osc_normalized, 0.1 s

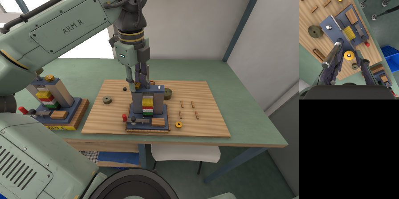R 566 -81 178, 0 -1 -100, -60 80 -1, 33. Base. Head -17 47. Camera 233 -24 454, 65 -20 -73, -30 -95 0

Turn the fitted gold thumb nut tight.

[0.000, 0.000, 0.000, 0.000, 0.001, 0.320, 0.31, 0.000, 0.000, 0.000, 0.000, 0.000]
